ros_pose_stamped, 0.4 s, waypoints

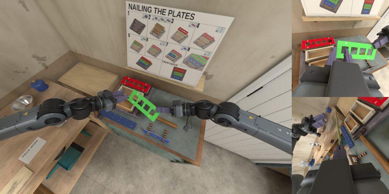R 462 -28 240, 6 91 -41, 61 -36 -71, 2. L 504 168 276, 68 -59 -43, -66 -75 0, 26. Base. Head 8 58. Camera 228 10 728, 53 7 -85, 14 -99 0
right_pose: {position: {x: 0.4619, y: -0.0285, z: 0.2400}, orientation: {x: -0.802, y: -0.253, z: -0.197, w: 0.504}}
right_gripper: {position: 0.0020}
left_pose: {position: {x: 0.5041, y: 0.1676, z: 0.2759}, orientation: {x: 0.791, y: -0.299, z: 0.500, w: 0.187}}
left_gripper: {position: 0.0264}
base: {forward: 0.0000, left: 0.0000, turn_left: 0.000}
head: {pan: 0.139, tilt: 1.011}

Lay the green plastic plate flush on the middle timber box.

right_pose: {position: {x: 0.4941, y: 0.0040, z: 0.2548}, orientation: {x: -0.796, y: -0.143, z: -0.142, w: 0.571}}
right_gripper: {position: 0.0002}
left_pose: {position: {x: 0.5018, y: 0.1593, z: 0.2752}, orientation: {x: 0.791, y: -0.299, z: 0.500, w: 0.187}}
